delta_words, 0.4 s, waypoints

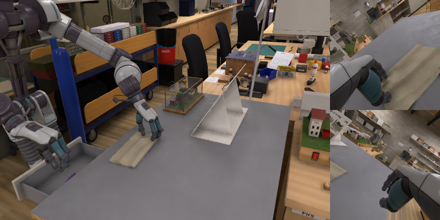R -364 508 669, 24 97 -10, 89 -26 -36, 24, tips 21 36 153, 30 80 155, 6 80 154. L -100 635 1043, 0 100 0, -80 0 60, 45, tips 21 -25 153, 30 -90 154, 6 -90 154. Base. Camera 1506, -1 44 90, 100 3 0

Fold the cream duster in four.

R right 1 up 1 tipleft 1 open 1t500500500i500500500m500500500 L left 2 down 2 away 2 tipaway 0 open 8t501504501i500495500m500495500 B500500500
